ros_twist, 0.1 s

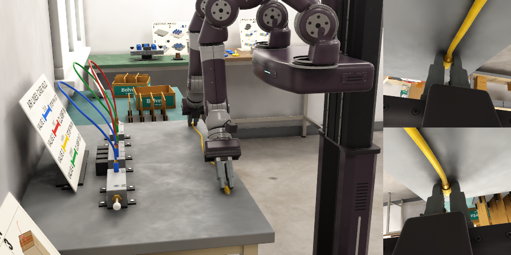R 307 -392 19, 0 -60 -80, 100 -1 1, 13. L 314 250 19, 0 59 -80, -100 1 1, 13. Base. Camera 581 1440 532, -14 -95 -28, -99 15 -1

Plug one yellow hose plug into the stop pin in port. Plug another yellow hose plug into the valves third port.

right_twist: {linear: {x: 0.009, y: 0.009, z: 0.053}, angular: {x: 0.11, y: -0.04, z: -0.09}}
right_gripper: {position: 0.000}
left_twist: {linear: {x: 0.008, y: 0.003, z: 0.052}, angular: {x: -0.14, y: -0.06, z: 0.13}}
left_gripper: {position: 0.000}
cmd_vel: {linear: {x: 0.000, y: 0.000}, angular: {z: 0.00}}
